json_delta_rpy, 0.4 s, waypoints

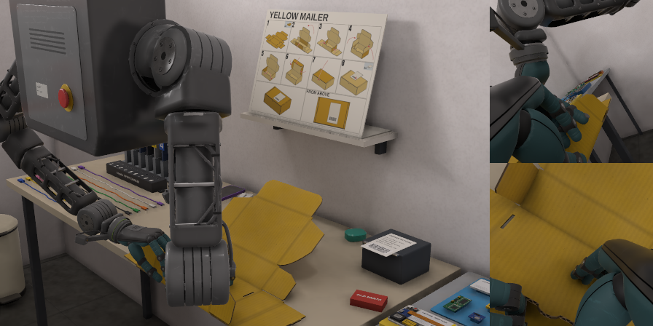R 197 -21 797, -34 12 -93, 94 0 -34, 96, tips 15 -12 123, 21 102 126, 3 104 124, -12 120 117. L 137 35 807, 15 -58 -80, -32 73 -60, 14, tips 15 -32 125, 21 -61 125, 4 -61 125, -13 -62 121. Base. Camera -525 -1048 1440, 62 73 -29, 76 -65 -1

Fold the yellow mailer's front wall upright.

{"right": {"position": {"x": -3.3, "y": -0.3, "z": -10.3}, "rotation": {"roll": 0.6, "pitch": 2.5, "yaw": 0.4}, "thumb": {"thumb_x": 0.0, "thumb_y": 0.0, "thumb_z": 0.2}, "index": {"index_x": 0.2, "index_y": 3.7, "index_z": -1.2}, "middle": {"middle_x": 2.0, "middle_y": 19.4, "middle_z": -2.4}, "ring": {"ring_x": 0.0, "ring_y": -12.2, "ring_z": 4.3}}, "left": {"position": {"x": -0.4, "y": 13.9, "z": -1.8}, "rotation": {"roll": 0.0, "pitch": -0.4, "yaw": 0.3}, "thumb": {"thumb_x": -0.3, "thumb_y": 0.8, "thumb_z": 0.4}, "index": {"index_x": 0.1, "index_y": -0.3, "index_z": 0.0}, "middle": {"middle_x": 0.0, "middle_y": -0.3, "middle_z": 0.1}, "ring": {"ring_x": 0.0, "ring_y": -3.1, "ring_z": 2.0}}, "base": {"forward": 0.0, "left": -0.1, "turn_left": 0.0}}
